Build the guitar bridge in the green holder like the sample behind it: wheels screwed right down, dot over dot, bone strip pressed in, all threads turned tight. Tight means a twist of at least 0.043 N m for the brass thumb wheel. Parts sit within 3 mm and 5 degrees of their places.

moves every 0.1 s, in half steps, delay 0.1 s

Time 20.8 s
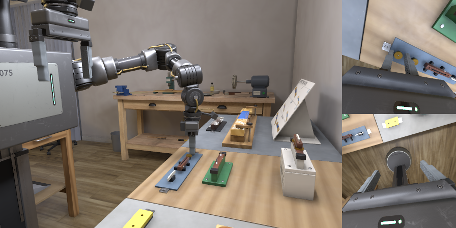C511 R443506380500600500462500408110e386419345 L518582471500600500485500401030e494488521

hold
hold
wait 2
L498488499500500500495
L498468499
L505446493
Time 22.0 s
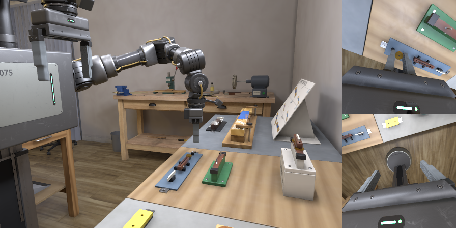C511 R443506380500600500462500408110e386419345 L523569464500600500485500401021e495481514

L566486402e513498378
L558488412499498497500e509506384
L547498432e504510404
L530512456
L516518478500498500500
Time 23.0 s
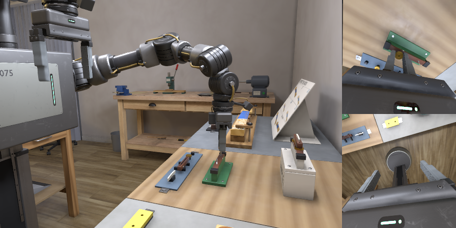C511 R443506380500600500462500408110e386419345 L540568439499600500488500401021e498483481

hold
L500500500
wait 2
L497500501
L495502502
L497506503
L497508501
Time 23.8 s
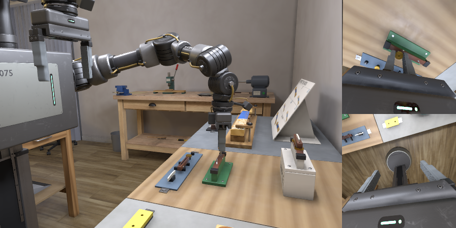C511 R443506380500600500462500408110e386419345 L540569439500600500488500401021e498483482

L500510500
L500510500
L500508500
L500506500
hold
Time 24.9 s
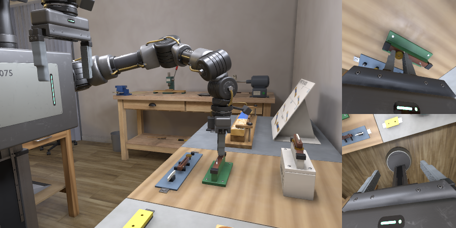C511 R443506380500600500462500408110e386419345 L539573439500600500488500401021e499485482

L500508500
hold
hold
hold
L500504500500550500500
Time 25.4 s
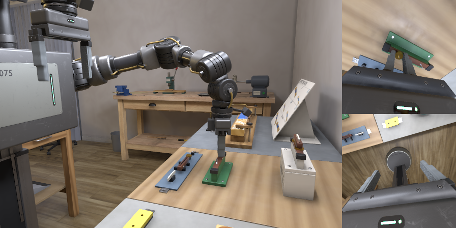C511 R443506380500600500462500408110e386419345 L539574439500600500488500401021e499486482

L500504500500600500500
L500504500500632500500
L500504500500634500500e498492495
L501504498500636500500e499498497
L501504498500636500500e501504498
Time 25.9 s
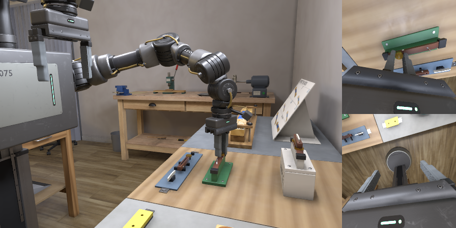C511 R443506380500600500462500408110e386419345 L539574439500600500417500444021e498483481

L501504498500636500500e501502498
L501504498500636500500e501506503
L501504498500634500500
L501504498500636500500e499500502
L503504499500636500500e500502500
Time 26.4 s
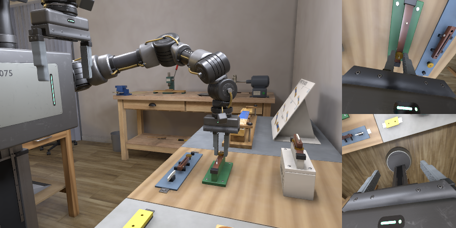C511 R443506380500600500462500408110e385419345 L539574439500600500414500550021e498484481

L503504499500636500500e501506503
L503504499500636500500e499500502
L501502498498636499500e501500504
L501502498498636499500e501500503
L501502498500634500500e501504503
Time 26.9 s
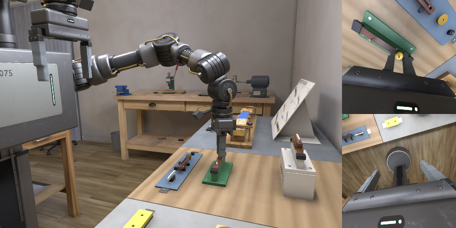C511 R443506380500600500462500408110e385419345 L539574439500600500509500600021e498484481

L501502498500634500500e500502500
L503502499500634500500e500502500
L501502498500636500500e500500500
L501502498500634500500e500500500
L501502498499636502500e500502500
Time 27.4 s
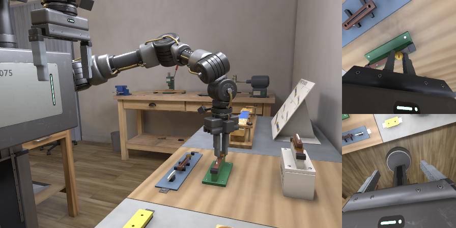C511 R443506380500600500462500408110e386419345 L539574439500600500597500525021e498484481

L501502498499636502500
L501502498500634500500e501502498
L501502498498626499500
L501502498498582499500
L501502498500536500500
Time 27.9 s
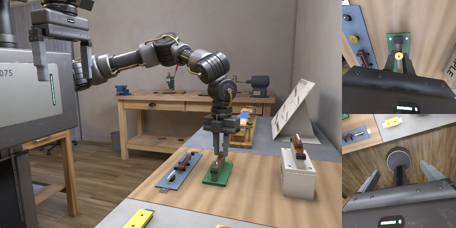C511 R443506380500600500462500408110e386419345 L539574439500600500575500433021e498483481

L501502498500508500500
hold
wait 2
L501502498500498500510
L501502498500498500508
hold
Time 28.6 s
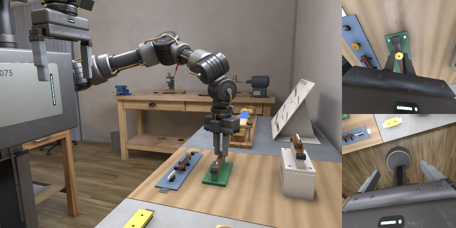C511 R443506380500600500462500408110e386419345 L539574439500600500569500427021e498482481

hold
L500498500500472500500
L500498500500426500500
L500500500500384500500
L500500500500368500500
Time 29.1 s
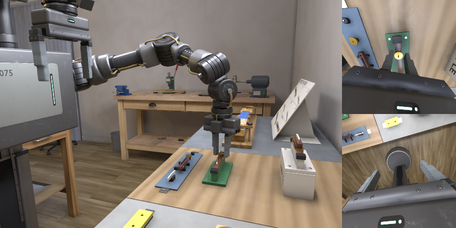C511 R443506380500600500462500408110e385419345 L540574439500600500582500443029e498484481

L502500501500368500500
L500498500500368500500e502512505
L499500502500366500500e500498500
L498500499500366500500e498492499
L500500500500366500500
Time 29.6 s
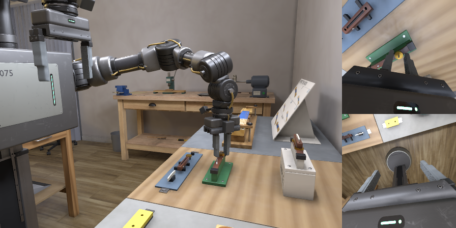C511 R443506380500600500462500408110e386419345 L540574439500600500588500548029e499488482

L500500500500366500500e501506503
L500500500500366500500e500500500
L500498500500368500500e499494496
L498498499500368500500e501500498
L500498500500368500500e501500498
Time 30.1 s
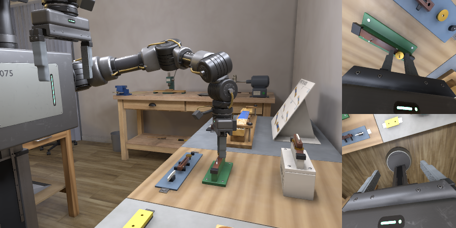C511 R443506380500600500462500408110e385420345 L540574439500600500494500600029e499488482

L500500500500366500500e501502498
L500500500500364500500e499496496
L500500500500366500500e499496497
L500500500500368500500e499496496
L498500499500366500500e501502498
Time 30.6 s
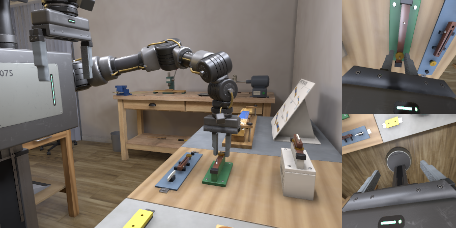C511 R443506380500600500462500408110e385419345 L540574439500600500407500538029e499487482

L498500499500366500500e501500498
L499500502500366500500e500500500
L499500502500366500500e500500500
L500500500500366500500e500502500
L500498500500366500500
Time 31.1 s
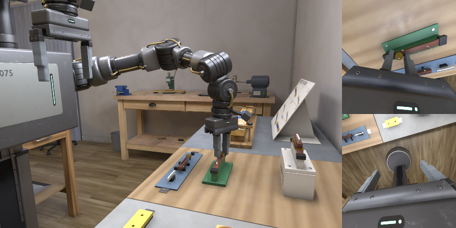C511 R443506380500600500462500408110e386420345 L540574439500600500426500433029e499488482

L500498500500394500500
L500500500500442500500
hold
L500500500500498500500
hold
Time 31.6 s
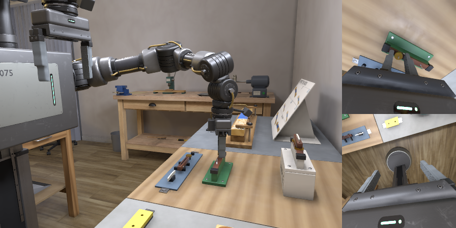C511 R444506380500600500462500408110e386419345 L540574439500600500488500401029e500490482

L500500500500500500488
hold
hold
hold
hold
hold
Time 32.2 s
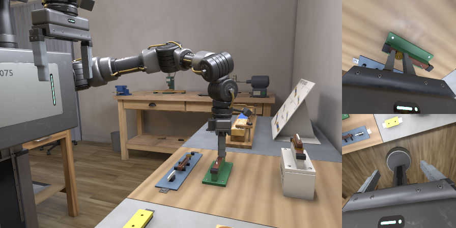C511 R443506380500600500462500408110e386419345 L540574439500600501488501401021e500490482

L498498499498508499495e499490504
L498498499498550499500e498484499
L498500499500598500500
L498500499500628500500
L498500499500632500500e493472489
L500500500500632500500e494478492
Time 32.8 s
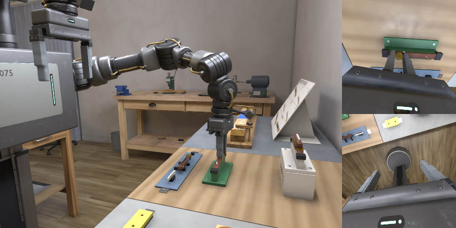C511 R443506380500600500462500408110e386419345 L540574439500600500439500421021e499487482

L500500500502632501500
L500500500500634500500e499496497
L502500501500634500500e500500500
L502500501500632500500e502508507
L502498501501632498500
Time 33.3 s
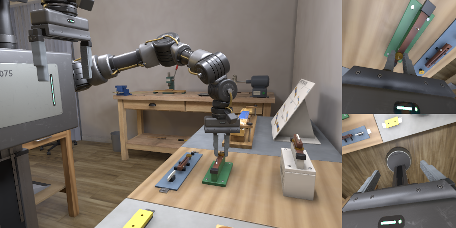C511 R443506380500600500462500408110e385420345 L539574439500600500402500521021e498484481

L502498501501634498500e499498502
L504498501500634500500e499500502
L504498499498634499500e501502503
L504500499498634499500e501500503
L503500499499634497500e499496502
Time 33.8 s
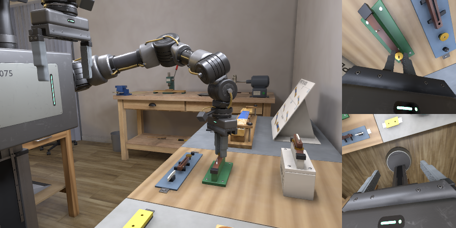C511 R443506380500600500462500408110e385419345 L539574439499600500476500597021e498484481

L503498499499634497500e501502503
L503498499500634500500e500502500
L503498499500634500500e500500500
L503498497498634499500e500498500
L503498497498632499500e501504504
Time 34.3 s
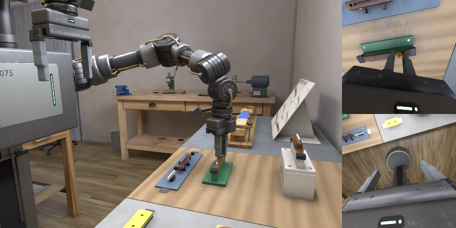C511 R443506380500600500462500408110e385419345 L539574439499600500577500563021e498484481

L503498497498634499500
L501498496498634499500e498494499
L501498496500634500500e499498497
L501498498500624500500
L501498498500582500500
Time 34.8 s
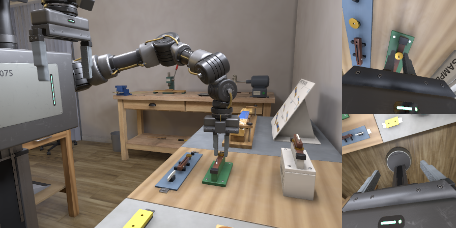C511 R443506380500600500462500408110e385420345 L539574439500600500591500458021e498483481

L501498498498536499500
hold
hold
L499500496500500500500
hold
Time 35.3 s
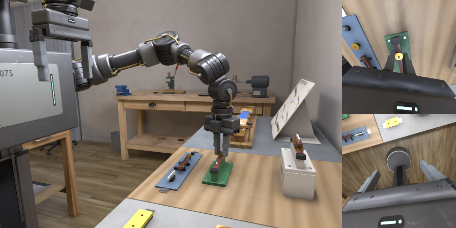C511 R443506380500600500462500408110e386419345 L540574440500600500569500428021e498482481

hold
L499500496500498500510
L499500496500498500508
hold
hold
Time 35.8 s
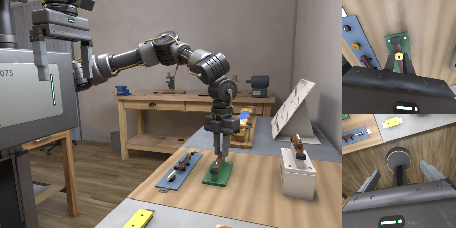C511 R443506380500600500462500408110e386419345 L540574440500600501569500428022e498482480

hold
hold
L499500502498474499500
L499498502498426499500
L500500500500386500500
